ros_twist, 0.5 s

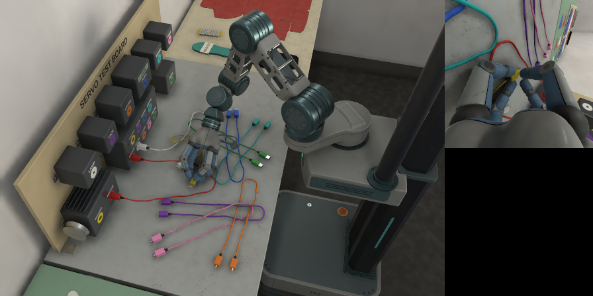R 497 229 847, 12 81 -58, 76 30 58, 19, tips 0 -22 155, 16 0 152, 0 16 152, -20 0 155. Base. Camera 223 992 1932, 15 -63 -76, -97 -24 1

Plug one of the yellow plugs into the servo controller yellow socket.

twist: {linear: {x: -0.002, y: -0.003, z: 0.016}, angular: {x: 0.00, y: 0.00, z: 0.00}}
gripper: {position: 0.000}
thumb: {thumb_x: 0.000, thumb_y: 0.039, thumb_z: -0.031}
index: {index_x: -0.045, index_y: 0.000, index_z: -0.043}
middle: {middle_x: 0.000, middle_y: -0.045, middle_z: -0.043}
ring: {ring_x: 0.049, ring_y: 0.000, ring_z: -0.053}
cmd_vel: {linear: {x: 0.000, y: 0.000}, angular: {z: 0.000}}
